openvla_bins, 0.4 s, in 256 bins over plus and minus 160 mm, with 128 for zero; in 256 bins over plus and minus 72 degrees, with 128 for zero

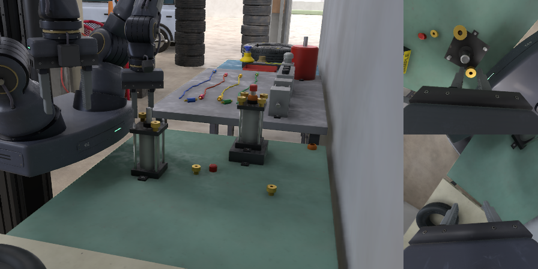R -248 -55 747, -3 94 33, 84 -15 51, 60. L -163 -59 1114, -3 94 33, -98 4 -21, 30. Base. Camera 473, 3 -94 -33

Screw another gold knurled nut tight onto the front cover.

128 128 128 128 128 128 138 128 128 128 130 45 99 69 128 128 128
